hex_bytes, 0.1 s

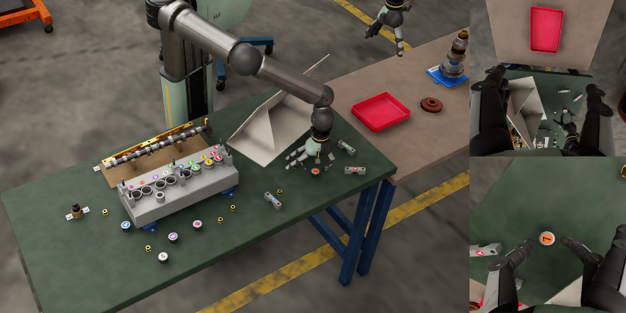R 287 1398 1309, 1 100 1, -100 1 8, 41, tips 0 -30 145, 23 103 129, 0 29 147, -23 103 129. L 551 1117 1672, 0 100 -1, 53 -1 -85, 126, tips 0 76 145, 23 -74 147, 0 -74 147, -23 -74 147. Base. Camera 1438, 0 72 70, 100 0 0

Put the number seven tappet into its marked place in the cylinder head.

80B7FF82E800800800C098008168008008008008007ED800800800800800800800800800800000800800800800800800800800800800800800800800800
